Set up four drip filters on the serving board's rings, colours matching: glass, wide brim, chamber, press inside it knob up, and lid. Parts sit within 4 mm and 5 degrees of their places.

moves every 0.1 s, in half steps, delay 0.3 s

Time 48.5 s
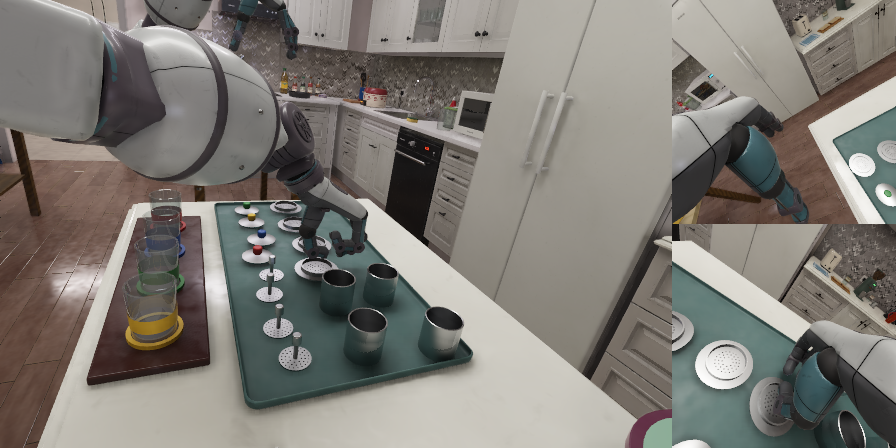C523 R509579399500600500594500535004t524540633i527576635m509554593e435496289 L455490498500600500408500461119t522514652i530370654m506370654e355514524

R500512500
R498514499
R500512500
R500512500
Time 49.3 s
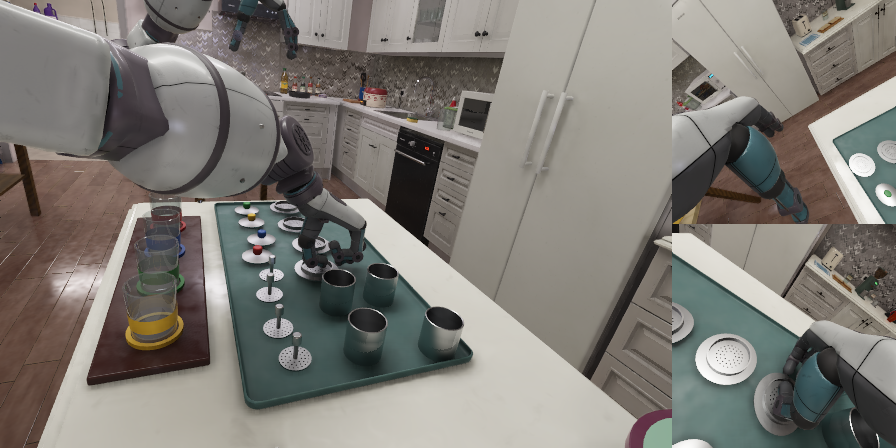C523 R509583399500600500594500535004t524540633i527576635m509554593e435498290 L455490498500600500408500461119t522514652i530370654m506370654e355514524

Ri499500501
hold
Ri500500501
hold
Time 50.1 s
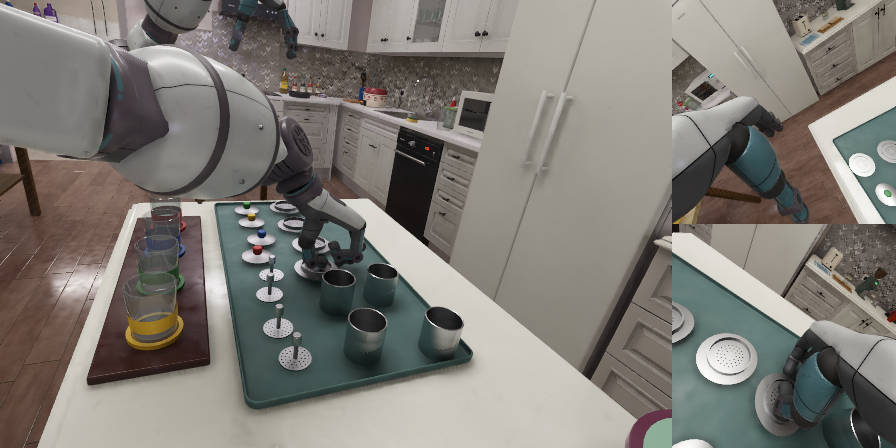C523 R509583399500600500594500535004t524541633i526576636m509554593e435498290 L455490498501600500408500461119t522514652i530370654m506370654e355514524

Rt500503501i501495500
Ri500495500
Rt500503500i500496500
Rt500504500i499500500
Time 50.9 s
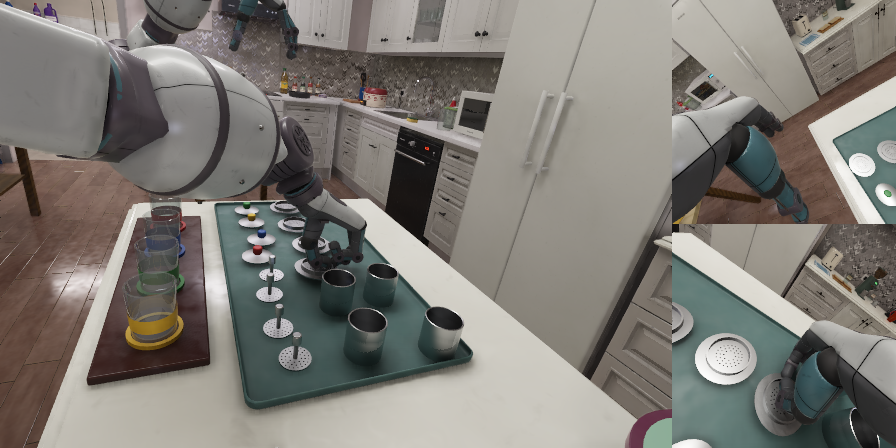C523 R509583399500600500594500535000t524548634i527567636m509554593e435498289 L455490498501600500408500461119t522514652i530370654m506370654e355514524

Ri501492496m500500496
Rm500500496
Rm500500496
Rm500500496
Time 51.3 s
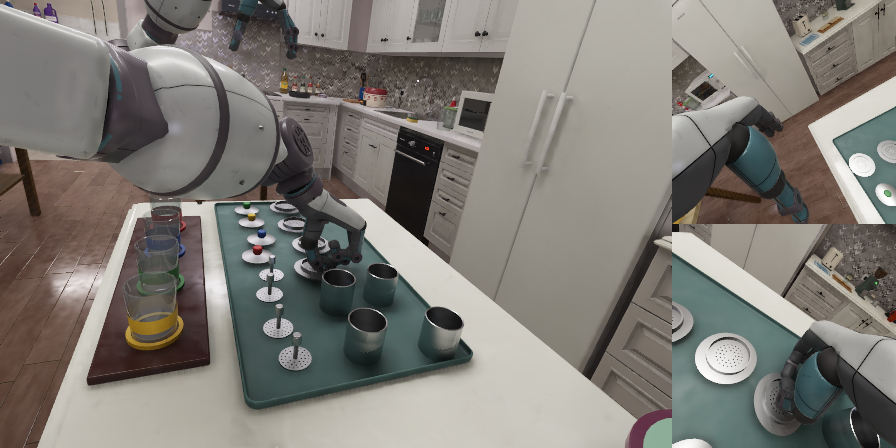C523 R509583399500600500594500535000t524548633i528566635m509554589e435498289 L455490498500600500408500461119t522514652i530370654m506370654e355514524

R500496500
R500486500m500500496
R498464499501498498500
R496434498t501508496m500501497
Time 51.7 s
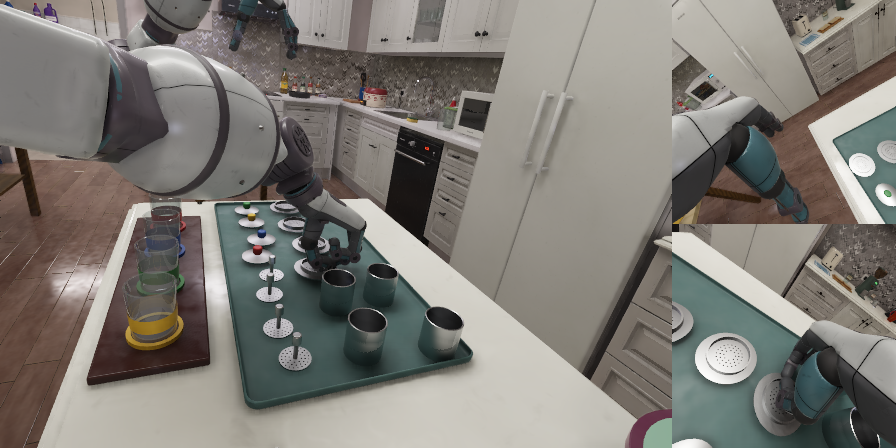C523 R509583399500600500594500535000t524548633i528566635m509554585e435498289 L455490498501600500408500461119t522514652i530370654m506370654e355514524

R481416493502500501500e487462473
R456416480e480456460
R430432470m500501498
R414448462
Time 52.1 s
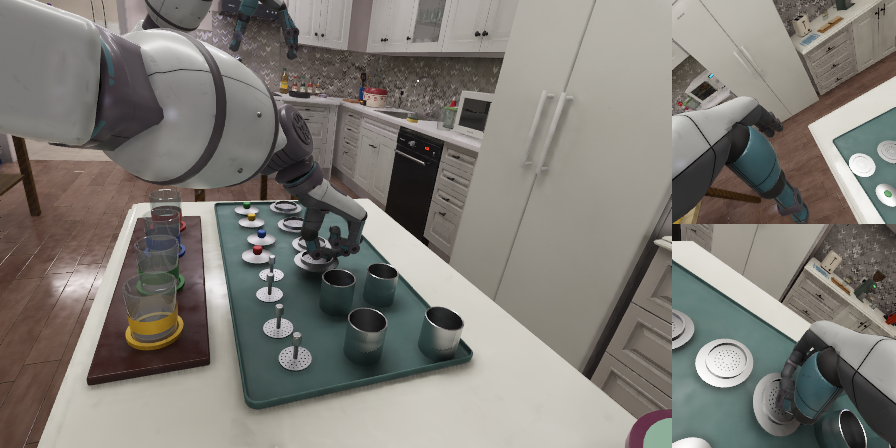C523 R509577399501600500593499536000t524548633i528565635m509554581e434496287 L455490498500600500408500461119t522514652i530370654m506370654e355514524

R408460459
R405468457e462490438
R402472458e460488439
R400476459e459492440
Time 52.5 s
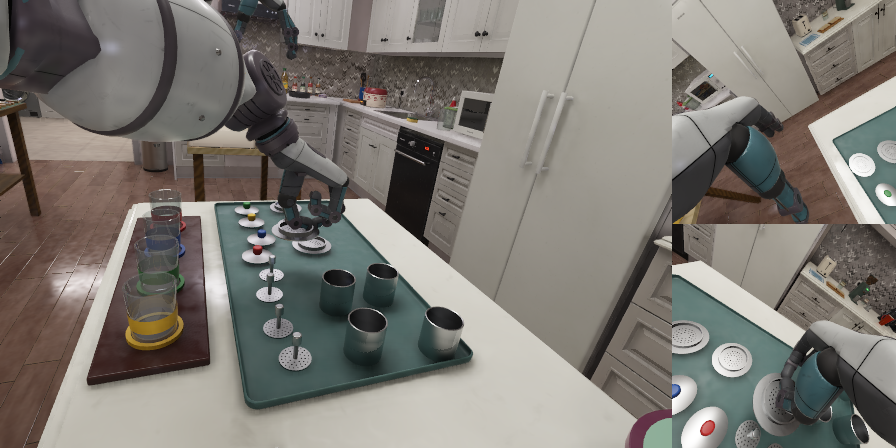C523 R496562394501600501593499536000t524548633i528565635m509556579e429489277 L455490498500600500408500461119t522514652i530370654m506370654e355514524

R400478459e458496442
R399486456e457502444
R402490458e456506446
R408492461e458508451
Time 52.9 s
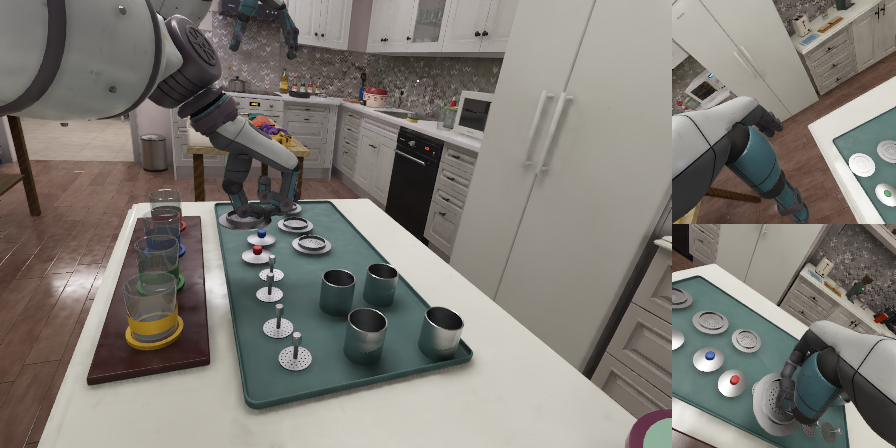C523 R477556385501600501593499536000t524548633i528565635m509556578e420488264 L455490498501600500408500461119t522514652i530370654m506370654e355514524

R423498467e466510462
R447508477e477508475
R472512490
R490508497
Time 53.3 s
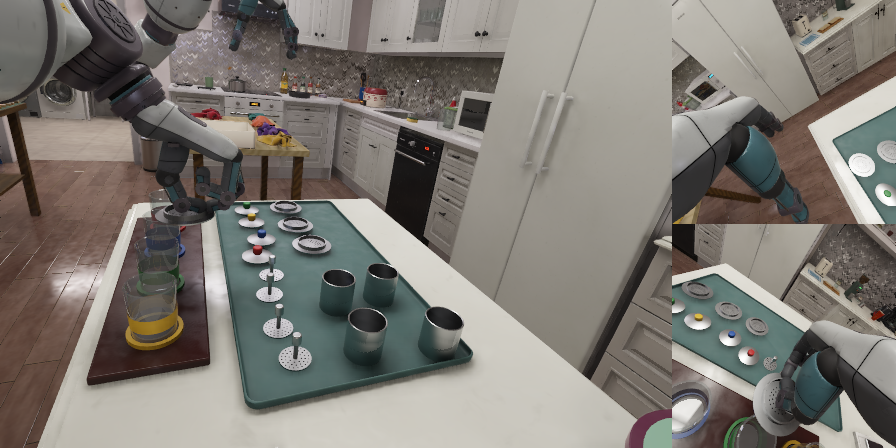C523 R457553376501600501593499536000t524548633i528565635m509556578e411489252 L455490498500600500408500461119t522514652i530370654m506370654e355514524

hold
hold
hold
R501508498
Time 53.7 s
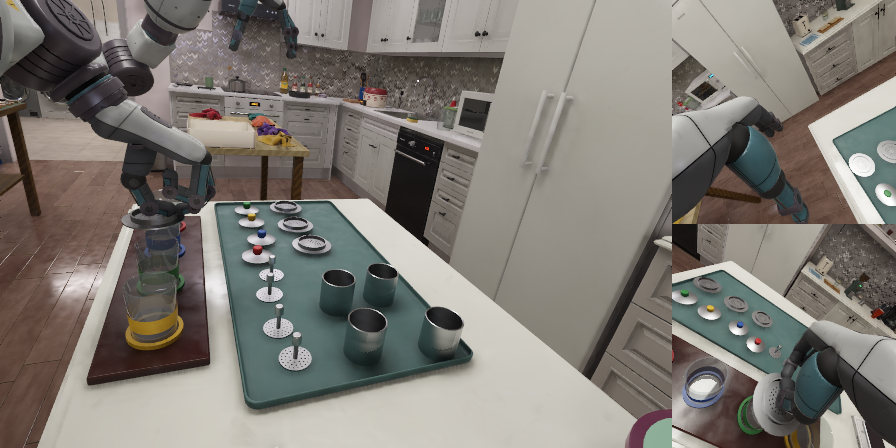C523 R449554373500600501593499536000t524548633i528565635m509556578e408490249 L455490498501600500408500461119t522514652i530370654m506370654e355514524

R501516498
R500526500
R500530500
R500530500
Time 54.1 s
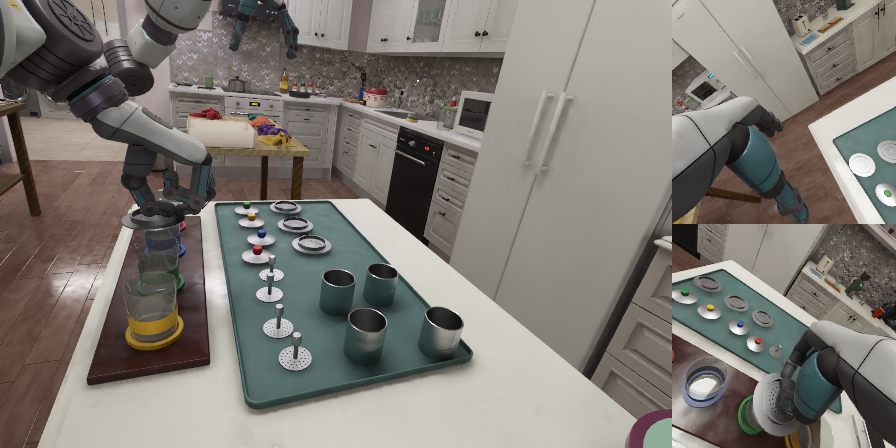C523 R449555373500600500593500536000t524548633i528565635m509556578e408490249 L455490498501600500408500461119t522514652i530370654m506370654e355514524

R500526500
R498520499
R500514500
R500508500
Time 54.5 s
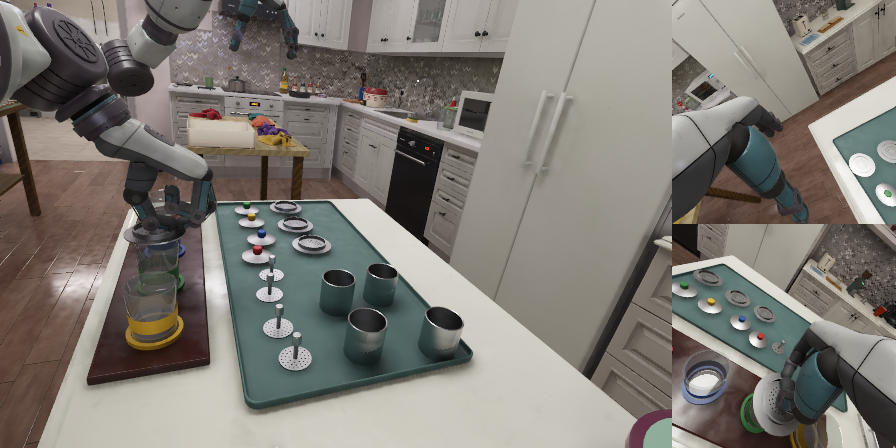C523 R449561373500600500593500536000t524548633i528565635m509556578e408492249 L455490498500600500408500461119t522514652i530370654m506370654e355514524

hold
hold
hold
R500502500t501504498i501496498
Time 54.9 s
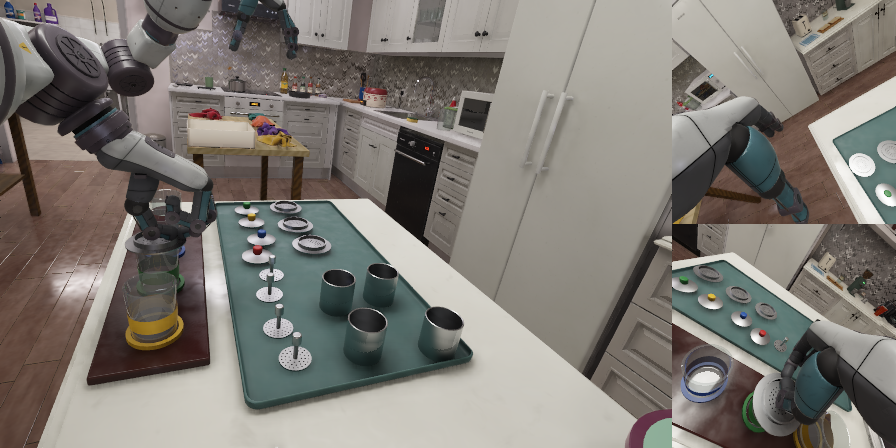C523 R449564373500600500593500536000t524548633i528565635m509556578e409493249 L455490498500600500408500461119t522514652i530370654m506370654e355514524

R502504501t500501500i500499500
Rt500499500i500501500
hold
R500500500t500498500i500502500
R500498500
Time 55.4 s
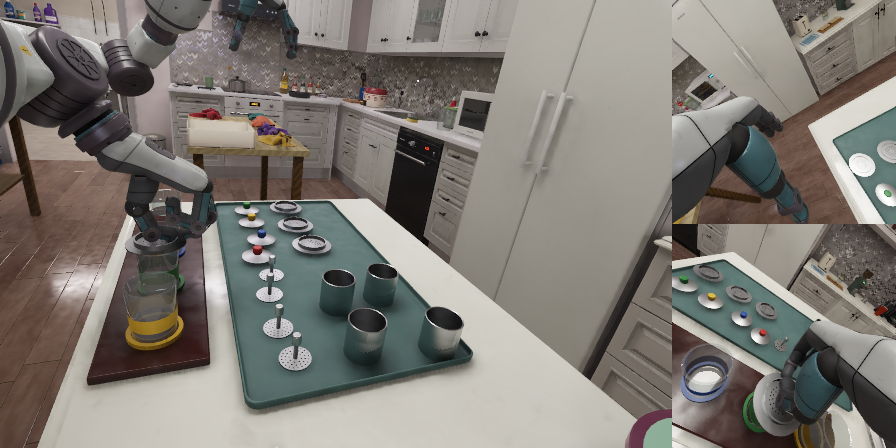C523 R450564373500600500593500536000t524548633i528565635m509556578e409494249 L455490498501600500408500461119t522514652i530370654m506370654e355514524

R500492500t500494500i499506500m500500501
R501486503t500494500i499508500m500499507
R505478512t500496500m500498509e509484509
R514476525t500501500i500501500m500498509
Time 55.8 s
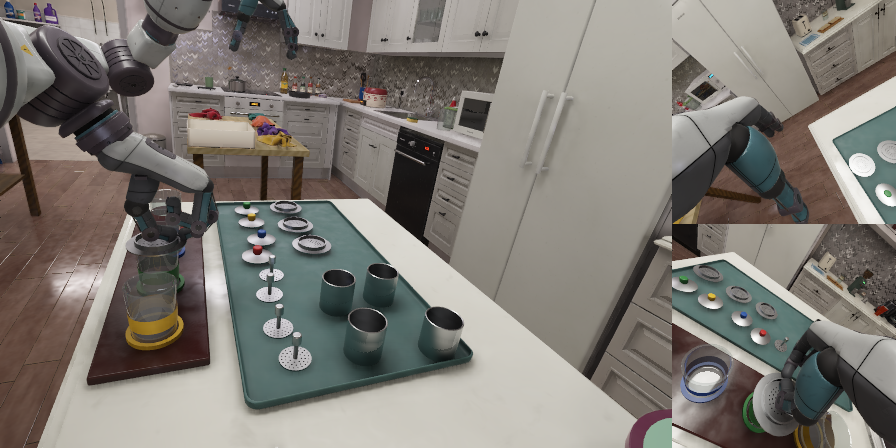C523 R450564373500600500593500536000t524546633i528568635m509556578e409494249 L455490498500600500408500461119t522514652i530370654m506370654e355514524

R533486553t500499500i500502500m500500507
R549502579t500499500m500501506
R559514596e573488594
R561520599e569488601
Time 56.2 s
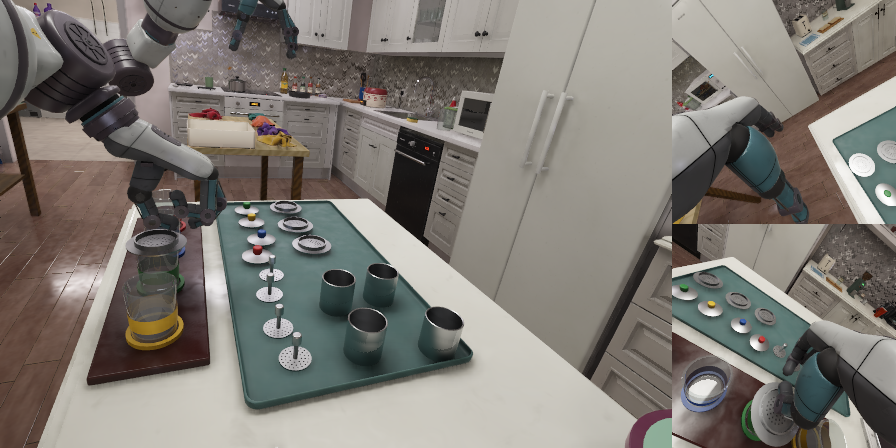C523 R451560377500600501593500536001t524542633i527574635m509553588e411491251 L455490498501600500408501461119t522514652i530370654m506370654e355514524

R559522598e562496598
R558522597e556502601
R557522595e549508597
R559522596e542506596
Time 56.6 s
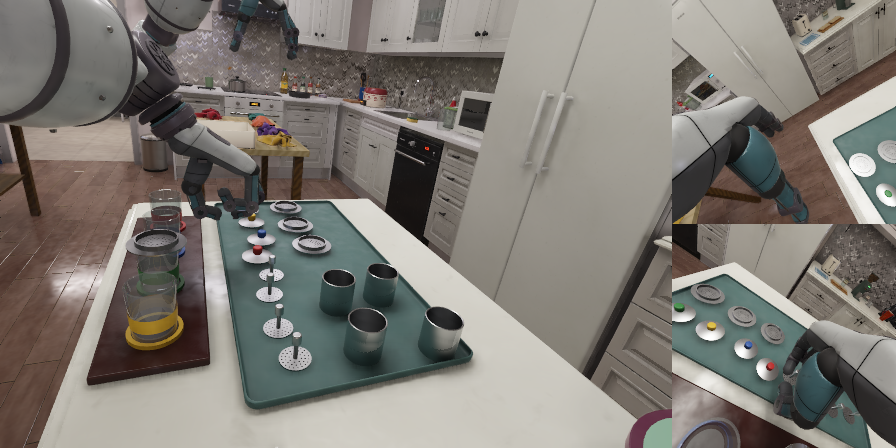C523 R463563396499600500593501536004t524541633i527576635m509555593e424489269 L455490498500600500408500461119t522514652i530370654m506370654e355514524

R559530596e538512596
R560528597e533512601
R559530596e529518601
R559528596e524518602
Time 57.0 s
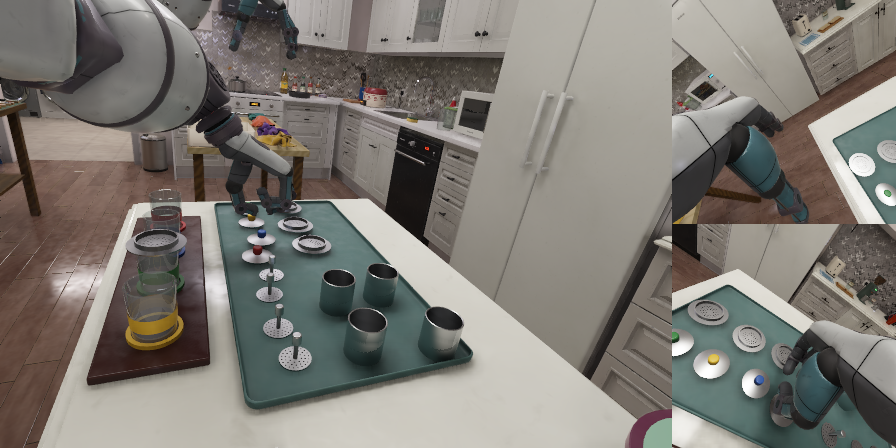C523 R475567416499600500593501536004t524541633i527576635m509555593e435490290 L455490498500600500408500461119t522514652i530370654m506370654e355514524

R557532590e518522595
R552528583e513522588
R537530560e508524567
R525522535e503516538
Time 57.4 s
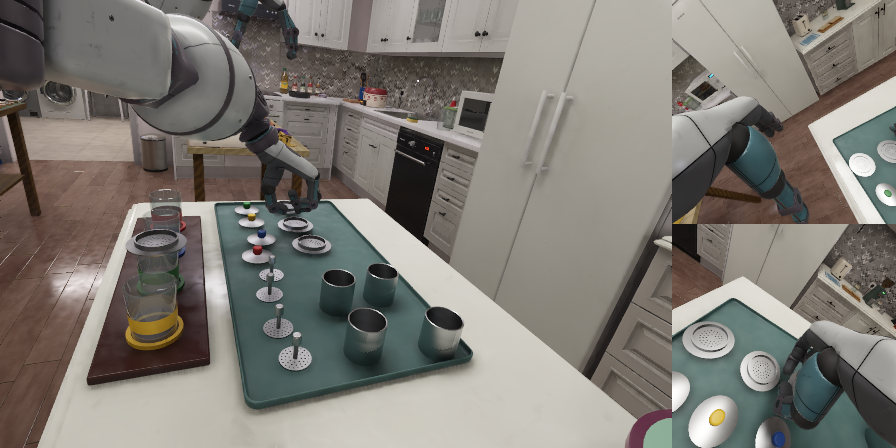C523 R487573435499600500593501536004t524541633i527576635m509555593e441492312 L455490498500600500408500461119t522514652i530370654m506370654e355514524

R511514513
hold
hold
hold
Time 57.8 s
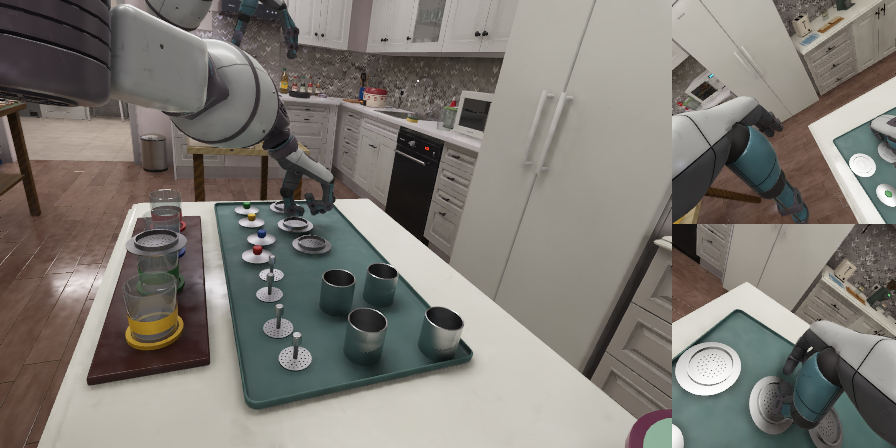C523 R494578447499600500593501536004t524541633i527576635m509555593e443496326 L455490498500600500408500461119t522514652i530370654m506370654e355513524

R501508498
R503516499
R503522499
R500520500t500502500i500498500
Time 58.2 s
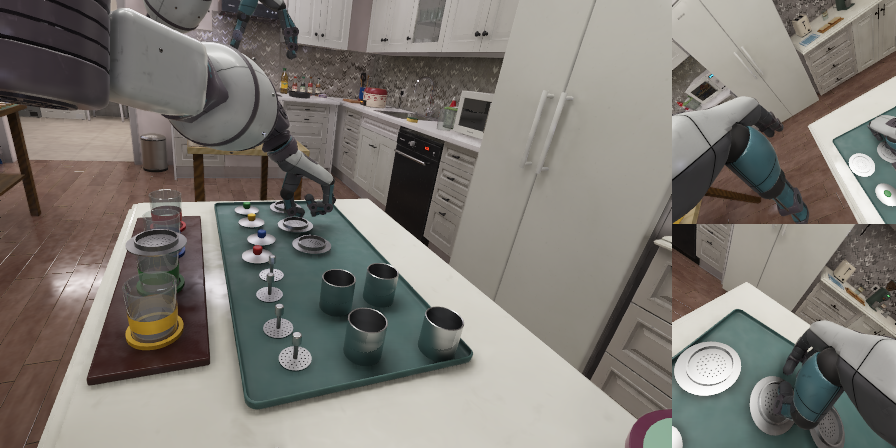C523 R494579447500600500593500536004t524541633i527576635m509555593e443497327 L455490498501600500408500461119t522514652i530370654m506370654e355514524

R498514499t500506500i500495500
R500508500
R500504500i500495500
Rt500503500i500495500
